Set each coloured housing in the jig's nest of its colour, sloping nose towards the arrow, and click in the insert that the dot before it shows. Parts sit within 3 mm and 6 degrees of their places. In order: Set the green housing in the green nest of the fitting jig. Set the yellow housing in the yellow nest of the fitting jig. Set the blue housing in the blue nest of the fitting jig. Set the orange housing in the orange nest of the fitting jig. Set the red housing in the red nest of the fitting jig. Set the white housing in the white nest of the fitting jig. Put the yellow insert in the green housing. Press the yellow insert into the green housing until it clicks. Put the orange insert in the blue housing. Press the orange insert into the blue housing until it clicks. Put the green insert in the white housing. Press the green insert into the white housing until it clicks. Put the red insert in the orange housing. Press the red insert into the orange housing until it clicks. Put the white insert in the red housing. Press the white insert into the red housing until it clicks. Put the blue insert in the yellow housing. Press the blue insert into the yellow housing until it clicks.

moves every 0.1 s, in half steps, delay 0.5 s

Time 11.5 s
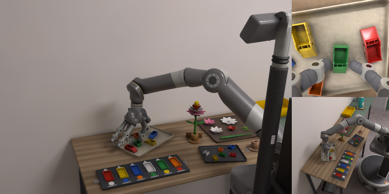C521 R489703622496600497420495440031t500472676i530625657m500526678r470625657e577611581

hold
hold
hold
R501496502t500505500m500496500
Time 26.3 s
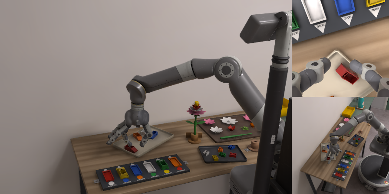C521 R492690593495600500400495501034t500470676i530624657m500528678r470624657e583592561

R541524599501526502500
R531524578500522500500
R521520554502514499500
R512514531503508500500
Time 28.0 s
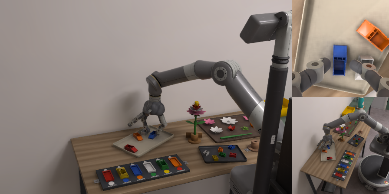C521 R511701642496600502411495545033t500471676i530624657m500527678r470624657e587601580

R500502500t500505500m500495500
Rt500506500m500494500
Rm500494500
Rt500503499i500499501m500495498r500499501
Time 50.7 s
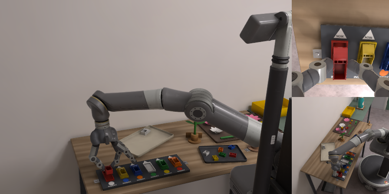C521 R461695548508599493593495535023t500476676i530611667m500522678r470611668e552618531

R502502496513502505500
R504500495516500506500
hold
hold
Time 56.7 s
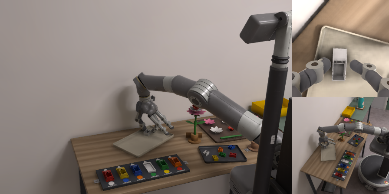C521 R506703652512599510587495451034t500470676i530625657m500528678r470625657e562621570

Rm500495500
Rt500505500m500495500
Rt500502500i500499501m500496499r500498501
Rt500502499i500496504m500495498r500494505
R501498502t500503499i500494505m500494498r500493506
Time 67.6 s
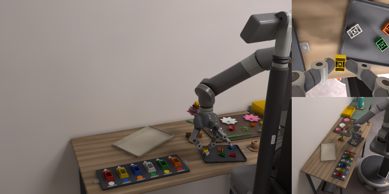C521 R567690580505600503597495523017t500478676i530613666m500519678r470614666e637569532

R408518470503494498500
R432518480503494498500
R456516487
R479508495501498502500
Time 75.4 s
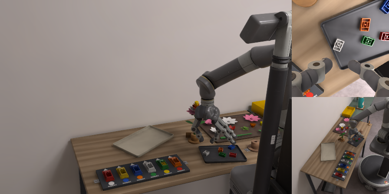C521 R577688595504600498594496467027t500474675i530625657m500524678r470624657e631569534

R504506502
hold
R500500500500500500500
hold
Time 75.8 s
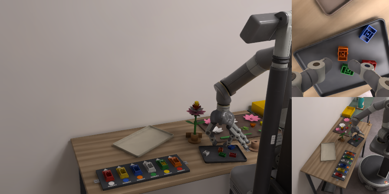C521 R594698603500600499594500467027t500474676i530625657m500524678r470624657e633569535

hold
R498512501
R498526501
R500526500
R502518499
R502510499e481502501
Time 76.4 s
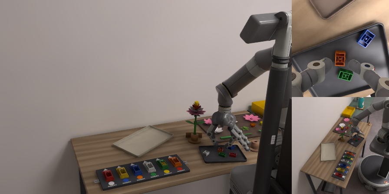C521 R595700604500600500594500467027t500474676i530625657m500524678r470624657e631569536

Re487502499
hold
hold
R500502500t500504500m500495500
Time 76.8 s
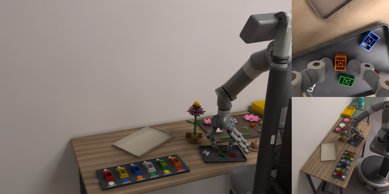C521 R595704604500600500594500467027t500474676i530625657m500524678r470624657e627570537

R500500500
hold
Rt500504500m500495500
Rt500504500
Rt500501500m500498499
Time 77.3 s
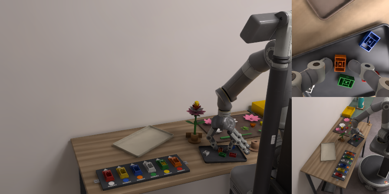C521 R595705604500600500594500467027t500474675i530625657m500524678r470624657e625570537

R500498500i500497502m500497499r500496503
R500486500t500502499i500496504m500495498r500495504
R499470498i500495504r500494505
R493454493500498500500i500493505m500496499r500493505
R481446484499496498500i500495504r500494505
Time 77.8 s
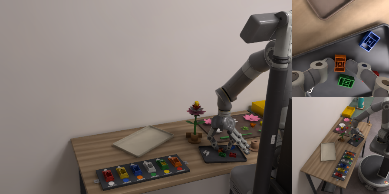C521 R595705604500600500594500467017t500478676i530625657m500519678r470624657e625570537

R461452466499492498500i500495504
R441464451499488496500i500497503r500497502
R423480440501484494500
R411494433499480496500
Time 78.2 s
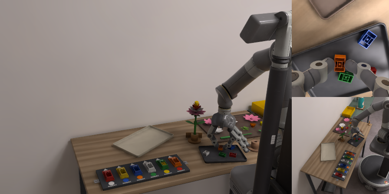C521 R595700604500600500594500467017t500478676i530620661m500518678r470619661e629569536

R405500432499480496500i500503497
R403502436499480496500
R401502440500480497500
R399502441500480497500i500498502m500497499
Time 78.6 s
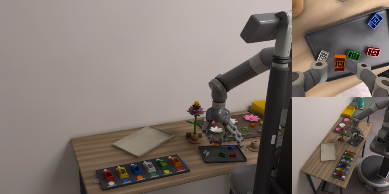C521 R584690595502600501597498474017t500478676i530615665m500518678r470613666e639569533

R398500447500480497500
R395500449500480497500
R396500454500480497500i500502498e418520478
R394500458500480497500
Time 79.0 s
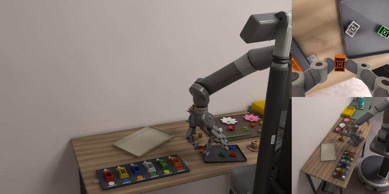C521 R563690581506600502599494490017t500478676i530616664m500518678r470613666e630569532

R392500462500480497500
R391502467502480499500
R389506468503480498500
R389510471503480498500
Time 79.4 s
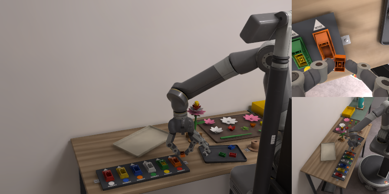C521 R540690569510599504599490505017t500478676i530614666m500518678r470613666e614571530

R398516477502482499500
R414520485502486499500
R440518491501490502500
R463512497501494502500
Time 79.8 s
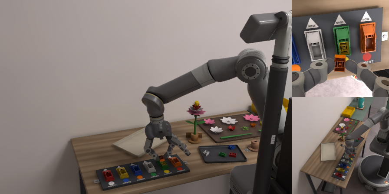C521 R516690560512599507597487520017t500478676i530613667m500518678r470613666e594578525

R484504502501496502500
hold
R501500502500500503500
hold
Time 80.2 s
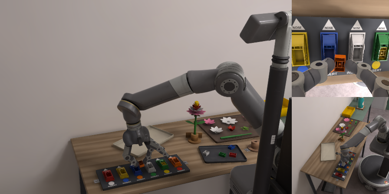C521 R495694555514598511593483532017t500478676i530613667m500518678r470613666e576590523

hold
R501502502498500501500
R504508502
R504510502500500503500
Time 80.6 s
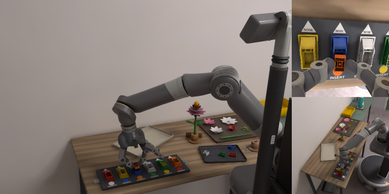C521 R491695555513598512592484534017t500478676i530613667m500518678r470613666e572593523

R500508500
R499504498
R497504500
R500504500
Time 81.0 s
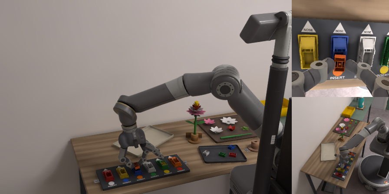C521 R492696555512599511593485534017t500478676i530613667m500518678r470613666e572593523

R500504500
R502502499
R503502498
R503502498
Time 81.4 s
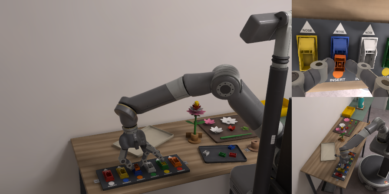C521 R492698555511599511593486534017t500478676i530613667m500518678r470613666e572593523

R502502499
R500502500
hold
hold
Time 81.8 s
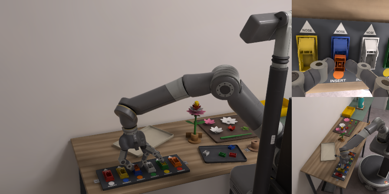C521 R492699555511599511593486534017t500478676i530613667m500518678r470613666e572593523

R501502502i500504497m500498500
Rt500501500i500501499m500499500
Rt500499500i500501500m500501500
R500500500t500497500m500502500
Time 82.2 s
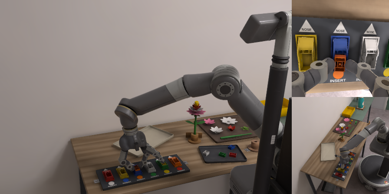C521 R492699554511599511593486534017t500478675i530613667m500518678r470613666e572593523

R500498500t500496500i500501499m500504500
R503494500t500495500i500500501m500505500
R507486503499500498500t500490500i500506496m500511500r500506496
R513480505498500497500i500508494r500509494
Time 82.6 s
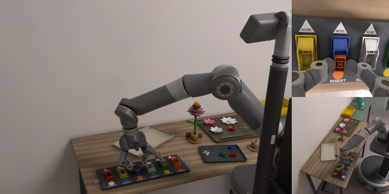C521 R492699554511599511593486534017t500478675i530613667m500519678r470613666e572593523

R525480511497500495500i500506495r500509493
R535486514494500492500i500505495r500506495
R529496514495500493500i500505495r500504497
R517506507497500495500i500505495
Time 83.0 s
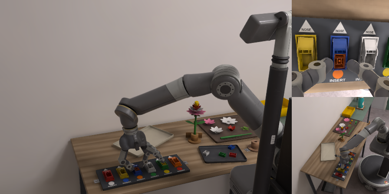C521 R492698555511599510593486534025t500474675i530614666m500523678r470613666e572593523

R508514504r500501499
R503518500
R500520500r500502498
R500520500i500501500
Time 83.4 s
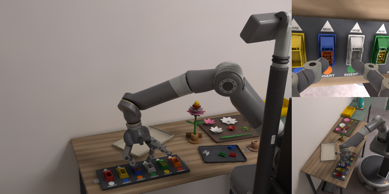C521 R498695557516599507592483535041t500467675i530619661m500531678r470622659e575590525

R503526500t500498501
R506530501
R506528501t500495503
Rt500493504
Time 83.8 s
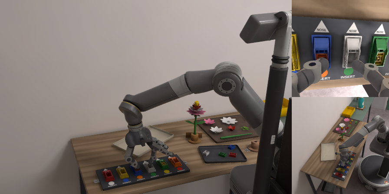C521 R499697558517598506592482535041t500467675i530624657m500531678r470622659e575591526

Rt500492505
Rt500490505
Rt500489505
R507532503t500488505
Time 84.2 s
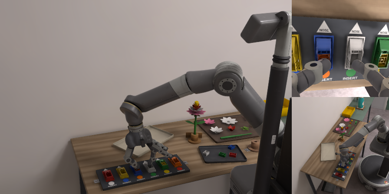C521 R499698558514599506592485535037t500471673i530625656m500531678r470622659e575590526

R507534503t500487505
Rt500486505
Rt500485505
R507536503t500484505
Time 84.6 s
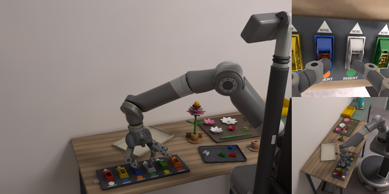C521 R499698558514599506592485535036t500472674i530625657m500531678r470622659e575590526

Rt500483505
R507534503503502490500t500496504m500495500
R507524503t500501502
R507510503t500502501m500495500
